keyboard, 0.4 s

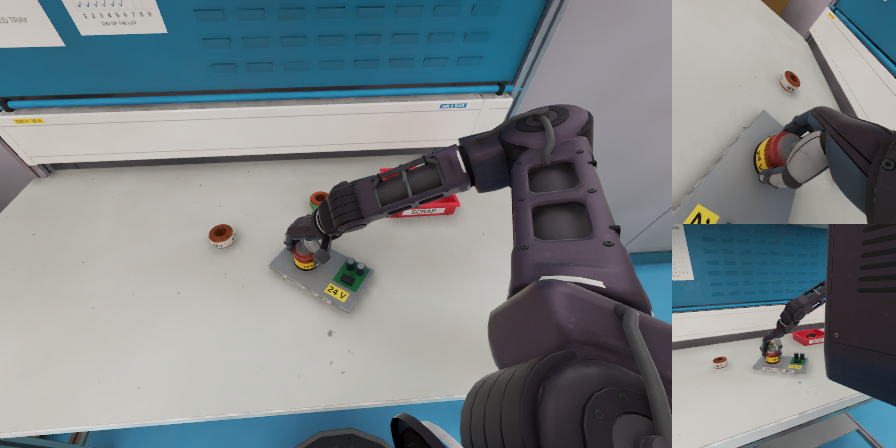R -67 504 368, 0 100 0, -86 1 52, 47, tips 17 8 105, 18 67 105, 3 68 105, -10 62 102, -23 63 91. Base. Head -28 48. Camera 546, 0 74 67, 100 0 0

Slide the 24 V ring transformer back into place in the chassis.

> a1 r1 w8 q3 x15 thumb -2 0 -1 middle 0 1 0
